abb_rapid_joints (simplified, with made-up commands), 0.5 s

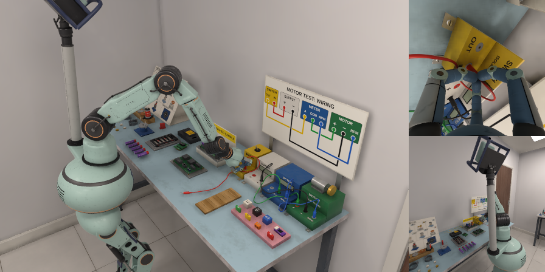R joints 39 47 101 112 33 -142, 555 -323 63, 73 1 -69, 69 0 73, 3, tips 0 -8 129, 9 5 132, -9 5 132. Torso joints 298. Base. Camera -390 -1388 998, 49 73 -48, 83 -56 -2
MoveAbsJ [39.3,47.1,101.3,111.9,33.5,-141.8], v10, fine, tool0;
g_MoveTo 2.7;
Set_thumb [0.0,-7.6,129.1];
Set_index [9.0,4.5,131.8];
Set_middle [-9.2,4.6,132.1];
Set_torso [298.3];
Set_base [0.0,0.0,0.0];

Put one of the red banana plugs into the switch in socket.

MoveAbsJ [41.0,42.3,105.3,107.1,33.5,-138.1], v80, fine, tool0;
g_MoveTo 27.2;
Set_thumb [0.0,-21.4,132.0];
Set_index [18.6,11.1,132.0];
Set_middle [-18.3,11.1,132.1];
